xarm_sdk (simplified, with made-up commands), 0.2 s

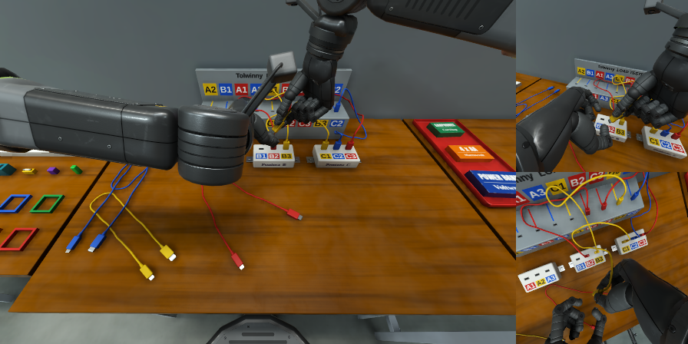R 544 -51 184, -32 62 -72, 42 -58 -69, 0, tips 15 37 124, 17 56 125, 6 45 63, -10 43 56, -22 41 51. L 527 -18 171, 42 -55 -72, -85 -51 -10, 15, tips 17 -26 107, 17 -69 107, 6 -44 74, -10 -39 65, -22 -39 59. Base. Head 0 36. Camera 201 0 424, 65 0 -76, 0 -100 0
right.set_servo_cartesian([544.0, -51.4, 183.7, -135.8, -4.3, 31.7])
right.set_gripper_position(0)
right.move_thumb(15.0, 37.0, 123.8)
right.move_index(16.5, 55.8, 125.3)
right.move_middle(6.4, 44.9, 62.7)
right.move_ring(-10.1, 43.0, 55.9)
right.move_little(-21.7, 41.5, 51.3)
left.set_servo_cartesian([526.7, -18.1, 171.5, -171.7, -43.3, -64.9])
left.set_gripper_position(135)
left.move_thumb(17.1, -25.9, 106.6)
left.move_index(17.2, -68.6, 107.4)
left.move_middle(6.0, -43.7, 73.7)
left.move_ring(-9.7, -39.4, 64.5)
left.move_little(-21.5, -39.2, 59.5)
base.move(0.0, 0.0, 0.0)
head.move(0.0, 35.9)

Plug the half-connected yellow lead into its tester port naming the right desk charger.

right.set_servo_cartesian([544.2, -51.4, 183.6, -135.8, -4.3, 31.7])
right.move_thumb(16.4, 48.0, 120.0)
right.move_index(18.4, 43.2, 120.5)
right.move_middle(6.3, 45.0, 63.1)
right.move_ring(-10.2, 43.4, 55.7)
right.move_little(-21.2, 41.5, 51.3)
left.set_servo_cartesian([522.7, -10.1, 167.3, -171.8, -43.1, -64.9])
left.set_gripper_position(138)
left.move_thumb(17.1, -26.0, 106.6)
left.move_index(17.0, -68.7, 107.2)
left.move_middle(5.7, -43.8, 73.7)
left.move_ring(-9.7, -40.4, 65.5)
left.move_little(-21.3, -38.8, 59.8)
base.move(-0.1, 0.0, 0.0)
head.move(-0.2, 35.9)
